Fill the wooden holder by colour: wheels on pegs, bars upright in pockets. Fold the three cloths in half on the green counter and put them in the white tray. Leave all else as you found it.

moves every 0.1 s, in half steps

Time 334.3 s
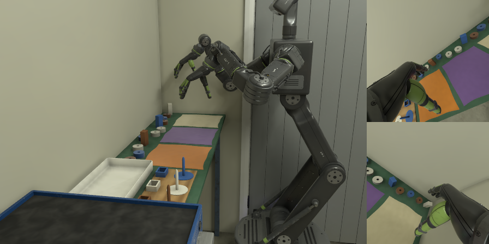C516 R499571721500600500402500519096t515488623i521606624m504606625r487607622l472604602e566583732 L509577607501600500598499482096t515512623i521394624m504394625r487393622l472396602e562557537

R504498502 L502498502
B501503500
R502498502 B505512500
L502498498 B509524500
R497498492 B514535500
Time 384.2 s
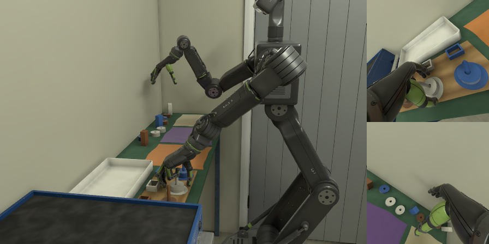C516 R470571674500600500402500519096t515488623i521606624m504606625r487607622l472604602e537583686 L489628499500600500600500498065t515493624i524414626m506414626r490459561l478460555e566529476

Ll501501504
hold
Lr500500502
Lr500500501
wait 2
Rr500498500
Ri501500500m501500500r500475500l501490505
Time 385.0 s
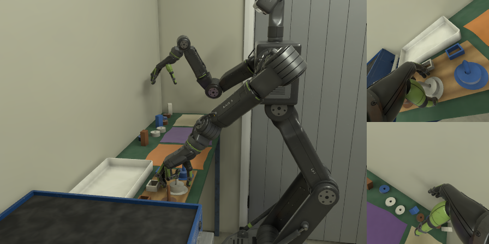C516 R470571674500600500402500519096t515488623i521606624m504606625r487605622l472604602e537583686 L489628499500600500600500498064t515493625i524414626m506414626r490460566l479461559e566529476

Ri502500500m502500500r501445484l504460505
Rr502440459l507438484
Ri502500500r503461446l506447457
Rr502486464l503474455
Rl500497472
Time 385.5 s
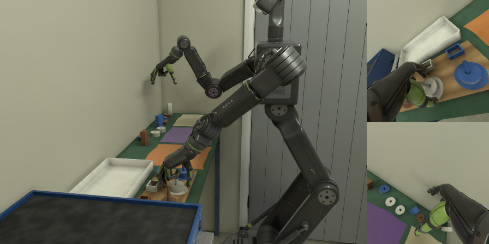C516 R470570674500600500402500519096t515488623i524605624m506606625r490540570l479538566e537583686 L489628499500600500600500498064t515493625i524414626m506414626r490460566l479461559e566529476

Rr500500498l500500493
Rt500506501i500491501m500493500r500500496l500501496 L502494500
R504500506t500512501i500485501m500488500 L502482500
R505502512t500513501i500486501m500488500r500500497e507498519 L504464502
R507504519t500513500i500489500m500488500e512498527 L506446502
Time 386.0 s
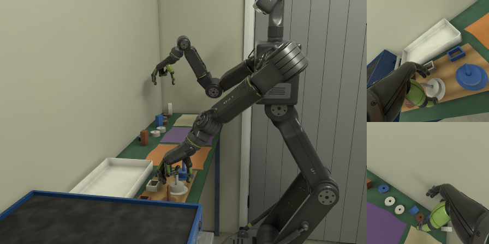C516 R471571676500600501402500519077t515500624i524591626m506594625r490540566l478539560e538583688 L489623499500600500600500498064t515493625i524414626m506414626r490460566l479461559e567527476

R506508525t500512500i500489500m500488500e514500527 L504428502
R508510529t500513500i500490500m500488500 L504412504
R508512531t500513500i500490500m501488500 L503406512
R508512531t500504500i500495500m501495500 L497420542
R507514533t500503500i500496500m500495500 L490444571
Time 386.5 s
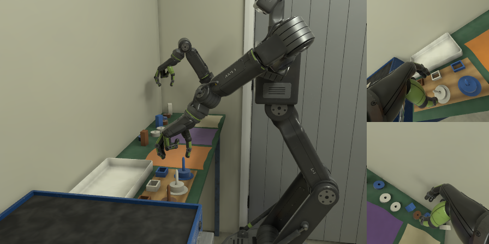C516 R472574683500600500402500519048t515515624i524577626m507579625r490540566l478539559e541584693 L488602505500600500600500499064t515493625i524414626m506414626r490460566l479461559e571511480

R505514533t500502500m500496500 L487470591500504500500
R505514533t500504499i500497499m500497499r500500499 L484486597500506500500
R506514531t501514498i499492499m500493498r500500497l501500498 L484496601500508500500
R506516531t500504500i500498500m500498500r500500499l501500500 L484496601500510500500
R507516533t500498501i500502501m500501501r500500501 L484496599500510502500
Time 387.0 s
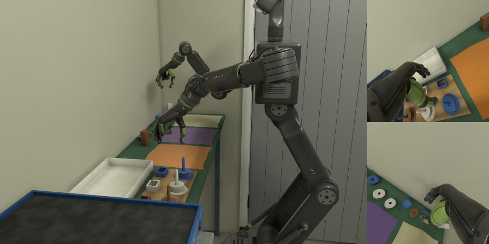C516 R473579691500600500402500519033t516524624i523571625m506573625r490540565l479539559e546586697 L483600531500600500600500492064t515493625i524414626m506414626r490460566l479461559e562530477

R507516533 L484498599500510502500
R506516531i500503500 L484498599500510500500e430664543
R506514531 L484498599500510500500
R506516531 L484498603500510500500
R505518533 L484500603500510500500
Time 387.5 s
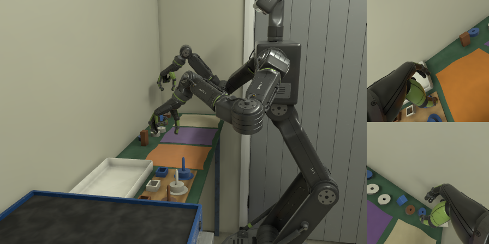C516 R474584699500600500402500519042t515518625i524575625m507575625r490540566l479539559e550588701 L477600558500600500598500482064t515493625i524414626m506414626r490460566l479461559e544567488

R503516532 L484500603500510500500
R504516528 L484500601500510500500
R506518529 L484500601502510500500
R506516529 L482500601502510500500
R504516528 L482500599500510502500
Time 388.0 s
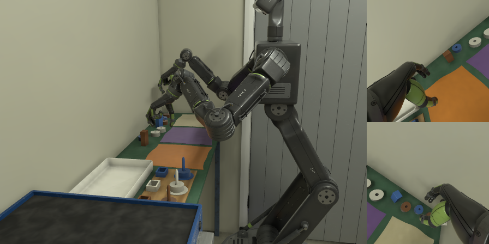C516 R474589707500600500402500519042t515518625i524576625m507575625r490540566l479539559e555590704 L472601586500600500596500473064t515493625i524414626m506414626r490460566l479461559e526580511

R502518526 L484500599500510502500
R504518528 L484502601502510500500
R504518526 L484502599502510500500
R502518526 L482502599502510500500
R502518526 L482504599502512500500
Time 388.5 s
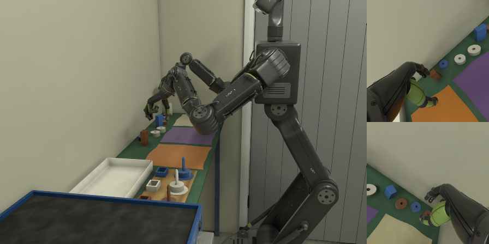C516 R474594714500600500402500519042t515518625i524576625m507575625r490540566l479539559e558591706 L467601610500600500594500465064t515493625i524414626m506414626r490460566l479461559e515583534

R502516526 L482504601500512500500
R502518524 L484506601500510502500
R502518524 L482508599502506502500
R502520524 L482516595502504500500e490482581
R502518524 L483528589
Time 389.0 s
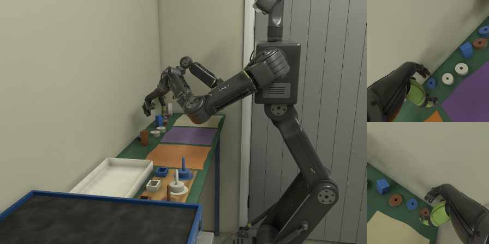C516 R474600722500600500402500519042t515518625i524576625m507575625r490540566l479539559e561591708 L461605640500600499590500457064t515493625i524414626m506414626r490460566l479461559e510579558

R502518522 L484542575
R500516520 L488556553
R501514516 L492562527
R501508510 L497554510
R502504506 L498538500
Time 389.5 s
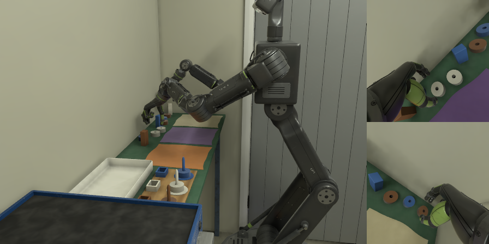C516 R474604727500600500402500519042t515518625i524576625m507575625r490540566l479539559e562592709 L458619650500600500590500457064t515493625i524414626m506414626r490460566l479461559e513581570

L500518496
hold
hold
L502496498
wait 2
R504496494 L502496494
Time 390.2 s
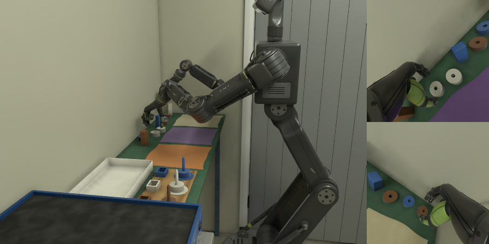C516 R474604728500600500402500519042t515518625i524576625m507575625r490540566l479539559e563592709 L458621650500600500590500457064t515493625i524414626m506414626r490460566l479461559e513582570

R504494494
hold
hold
hold
L502512498
L504526498
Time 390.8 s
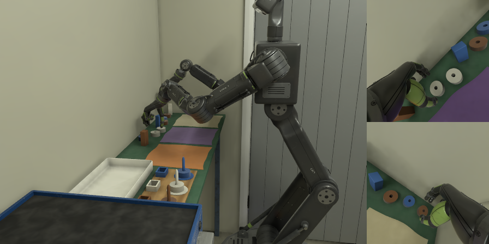C516 R474604727500600500402500519042t515518625i524576625m507575625r490540566l479539559e563592709 L458622650499600500590500457064t515493625i524414626m506414626r490460566l479461559e514582569

L504534498
L502532498
L502532498
L502530498
L502518498
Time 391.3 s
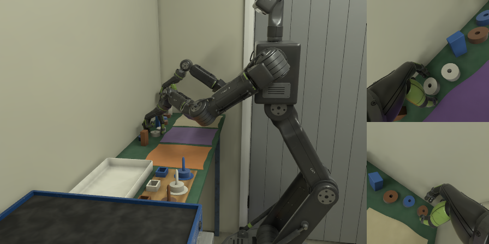C516 R474604727500600500402500519042t515518625i524576625m507575625r490540566l479539559e563592709 L459630650500600500590500457064t515493625i524414626m506414626r490460566l479461559e516586570

L504506498
hold
hold
L500496496t500496500i500504500m500505500
hold
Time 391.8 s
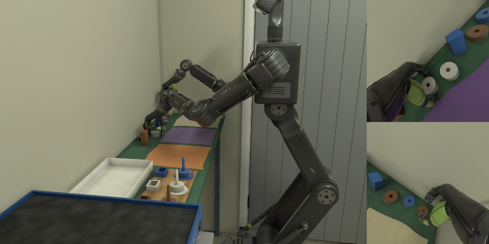C516 R474604727500600500402500519042t515518625i524576625m507575625r490540566l479539559e563592709 L459632650500600500590500457060t515491625i524416626m506416626r490460566l479461559e516586570

Lt500496500i500504500m500505500
Lt500496500i500505500m500506500
Lt500496500m500506500
Lt500496500i500505500m500506500
Lt500496500i500505500m500506500
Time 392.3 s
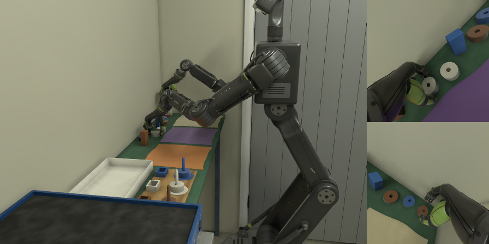C516 R474604727500600500402500519042t515518625i524576625m507575625r490540566l479539559e563592709 L459632650500600500590500457047t515485625i524422626m506425626r490460566l479461559e516586570

Lt500496500i500506500m500506500
Lt500496500i500506500m500506500
Lt500501500i500506500m500500499
Lt500497500i500502500m500502499
Lt500491499i500503499m500504498r500499499l500499499
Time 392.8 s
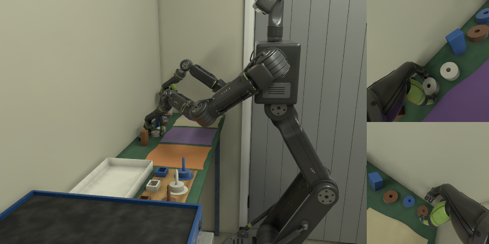C516 R474604727500600500402500519042t515518625i524576625m507575625r490540566l479539559e563592709 L459632650500600500590500457043t515486625i524428626m506428625r490460566l479461559e516586570

Lt501485497i499504498m500507498r500500497l501500497
Lt501484497i499506498
Li499507499m500508498r500500497l501500497
Lr500500497l501500497
Lr500500497
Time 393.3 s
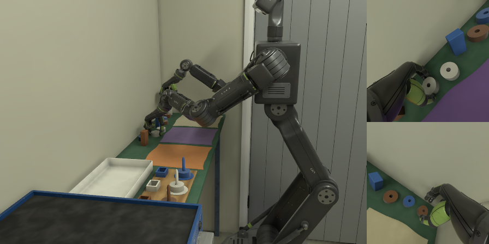C516 R474604727500600500402500519042t515518625i524576625m507575625r490540566l479539559e563592709 L459632650500600500590500457041t515483624i524427626m507428625r490460561l480461555e516586570

Lr500500497l500500498
hold
L502496498r500499497l500499498
L502484498
L502468496
L502448494r499499499l500499499
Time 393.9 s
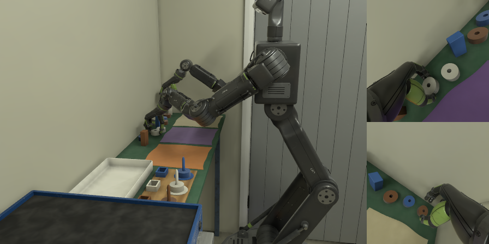C516 R474604727500600500402500519042t515518625i524576625m507575625r490540566l479539559e563592709 L459630650499600500590500457041t515483624i524427626m507428625r491460558l479460552e516585570

L503434492e481476492
L503418484e477470486
L506410474r500499499l500499499
L509412459
L513426441500498500500
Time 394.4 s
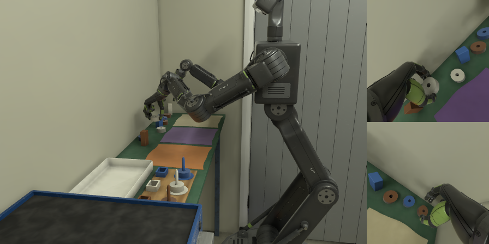C516 R474604727500600500402500519042t515518625i524576625m507575625r490540566l479539559e563592709 L460609645499600500591501458041t515483624i524427626m507428625r490458556l478458551e511579564

L518446425500494500500r500498499
L521464411500492500500
L522482403500490498500
L522490403498490498500e510508421
L520496403498492500500
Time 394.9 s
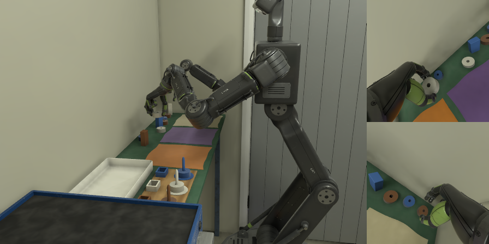C516 R474604727500600500402500519042t515518625i524576625m507575625r490540566l479539559e563592709 L465600623499600501593501464041t515483624i524427626m507428625r490457556l478458551e511581546

L520498401498492500500
L520498401500490498500
L520498401500490498500
L520498403500492500500
L520498403498492500500
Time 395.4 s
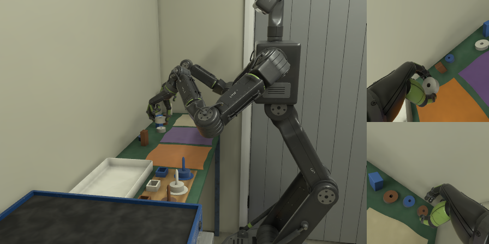C516 R474604727500600500402500519042t515518625i524576625m507575625r490540566l479539559e563592709 L470600597500600501596501472041t515483624i524427626m507428625r490457556l478458551e519583524

L520498405498492500500
L518498405500490500500e543480417
L518498405500490500500
L520498405500492500500
L520498405500492500500
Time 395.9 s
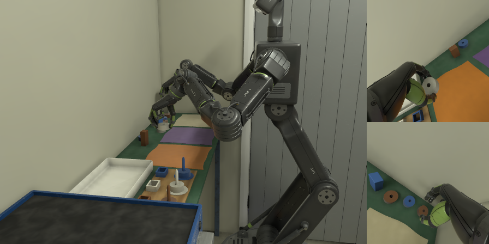C516 R474604727500600500402500519042t515518625i524576625m507575625r490540566l479539559e563592709 L475600571499600501598501480041t515483624i524427626m507428625r490457556l478458551e533577501

L520498405498492500500
L520498405498492498500
L519500407500490498500
L517500407500490500500
L517502407498492500500
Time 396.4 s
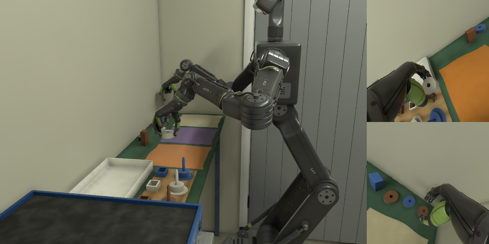C516 R474604727500600500402500519042t515518625i524576625m507575625r490540566l479539559e563592709 L480600546500600500599500489041t515483624i524427626m507428625r490457556l478458551e551560482

L519502409500492500500
L519504409500492500500e552318478
L517504409500492500500e538340503
L515506407500490500500e535380513
L517510407500492500500
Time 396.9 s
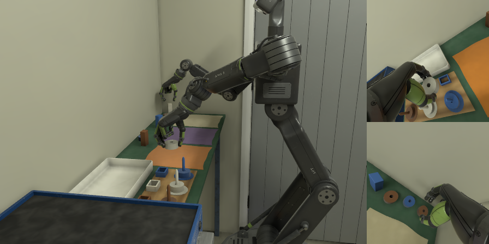C516 R474604727500600500402500519042t515518625i524576625m507575625r490540566l479539559e563592709 L484602521500600500600500496041t515483624i524427626m507428625r490457556l478458551e564520478

L517514409
L516514421
L513518433
L510518451
L509516469
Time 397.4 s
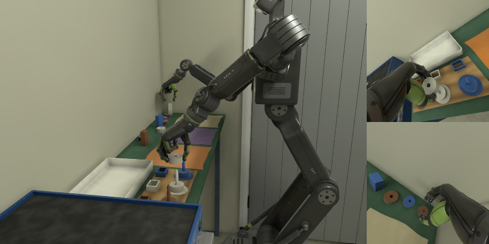C516 R474604727500600500402500519042t515518625i524576625m507575625r490540566l479539559e562592709 L488607501500600500600500498041t515483624i524427626m507428625r490457556l478458551e568510481

L505508486
L502500496500498500500
hold
hold
hold
hold
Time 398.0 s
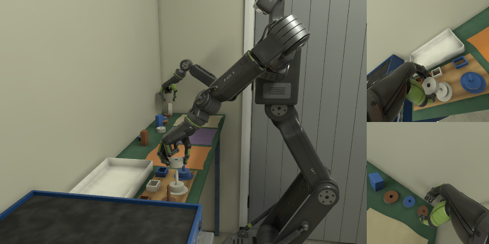C516 R474604727500600500402500519042t515518625i524576625m507575625r490540566l479539559e562592709 L489608498500600500600500499041t515483624i524427626m507428625r490457556l478458551e568510481

L504498504
hold
hold
L502498502
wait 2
L504500500
R502498500 L504502498
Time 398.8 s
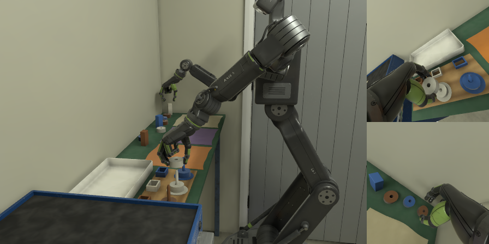C516 R474604727500600500402500519042t515518625i524576625m507575625r490540566l479539559e562592709 L489608499500600500600500499041t515483624i524427626m507428625r490457556l478458551e568510480

L504504498
L502508498
L502510500
L502508500
L502508500
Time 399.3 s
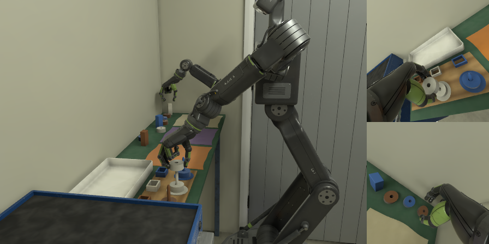C516 R474604727500600500402500519042t515518625i524576625m507575625r490540566l479539559e562592709 L489611499500600500600500499041t515483624i524427626m507428625r490457556l478458551e568513480

L502508500
L502508502
L502508502
L502510502
L502510500
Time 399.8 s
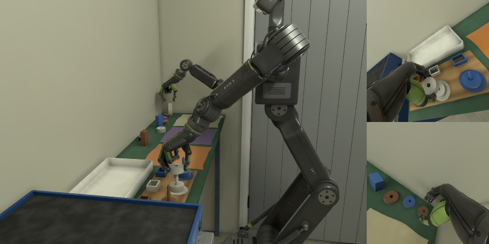C516 R474604727500600500402500519042t515518625i524576625m507575625r490540566l479539559e562592709 L489614499500600500600500499041t515483624i524427626m507428625r490457556l478458551e568516479

L502510500
L502508502
L502508502
L502508500
L504510500
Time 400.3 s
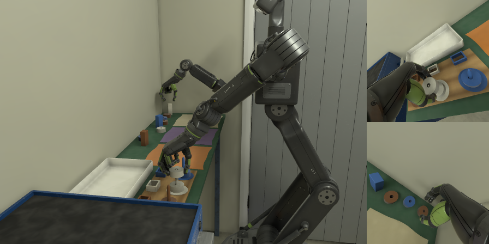C516 R474604727500600500402500519042t515518625i524576625m507575625r490540566l479539559e562592709 L489617498500600500600500499041t515483624i524427626m507429625r490457556l478458551e567519478

L504510502
L502508500
L502508500
L502508502t501486498m499509497
L502508502
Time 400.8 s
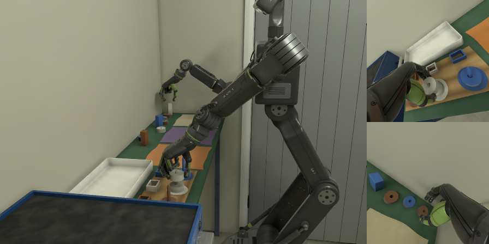C516 R474604727500600500402500519042t515518625i524576625m507575625r490540566l479539559e562592709 L489620499500600500600500499041t515483624i524427626m506429625r490457556l478458551e567522477

L502508500
L502508500
L502510500
L502508502
hold
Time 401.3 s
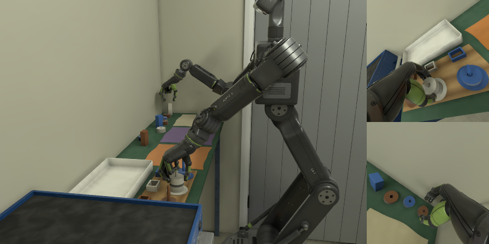C516 R474604727500600500402500519042t515518625i524576625m507575625r490540566l479539559e562592709 L489623499501600500600499499040t515484624i524428626m506429625r490457556l478458551e566524477

hold
Lt501488499i500506499m500507498
Lt500495500i500503500m500503500
Lt500501500i500499500m500499500
Lt500502500i500497500m500497500
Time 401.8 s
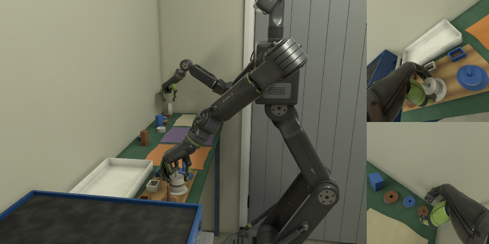C516 R474604727500600500402500519042t515518625i524576625m507575625r490540566l479539559e562592709 L489623499501600500600499499042t515485625i524428626m506429625r490457556l478458551e566524477

Lt500504500i500495500m500495500
Lt500511500i500486500m500485500r500502504l500501503
Lt500509500i500488500m500487500
Lt500504500m500491500r500502507l501502506
Li500498500r500500504
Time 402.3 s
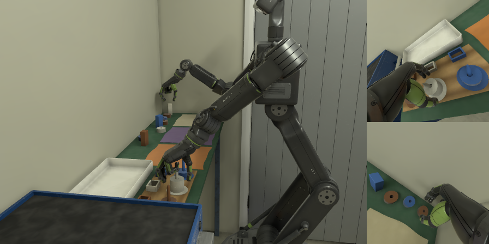C516 R474604727500600500402500519042t515518625i524576625m507575625r490540566l479539559e562592709 L489623499501600500600499499066t515495625i524414626m506414625r490459560l478460554e566524477

Lt500498500r500500504l500500503
Ll500500502
Lr500500502l500500502
hold
Lr500501501
L504486500r500501501l500500501
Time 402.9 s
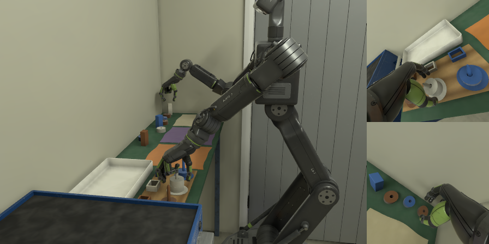C516 R474604727500600500402500519042t515518625i524576625m507575625r490540566l479539559e562592709 L489623499501600500600499499064t515493625i524413626m506414625r490459565l479460559e566524477

L504470500
L504450502r500500501
L504434504
L503420512
L502416528
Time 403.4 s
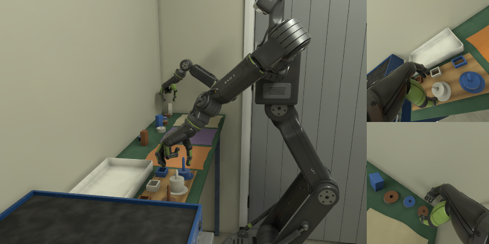C516 R474604727500600500402500519042t515518625i524576625m507575625r490540566l479539559e562592709 L489607500500600500600500499064t515493625i524413626m506414625r490459566l478460560e569512480

L498434556
L493462584500502500500
L490484598
L488494599500504500500
L488496601500506500500
